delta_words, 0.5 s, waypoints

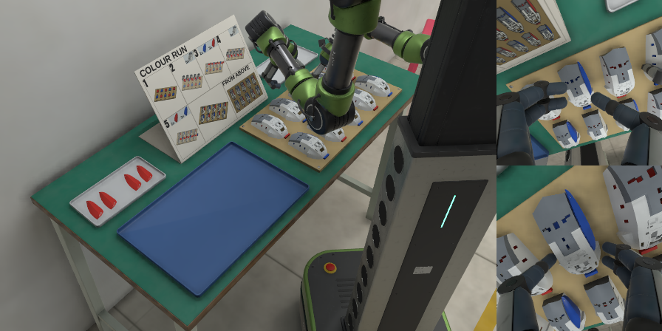R 277 1022 1441, -2 100 3, 89 0 46, 68, tips 0 -43 145, 12 42 146, -12 42 147. L 114 956 1334, 4 100 1, 92 -4 39, 31, tips 0 24 129, 12 -24 131, -12 -23 130. Base. Camera 1050, 0 70 71, 100 0 0

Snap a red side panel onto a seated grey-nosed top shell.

R down 5 tipaway 0 close 9t500505500i500495500m500495500 L right 0 tipaway 0 open 1t500500500i500500500m500500500 B500500500
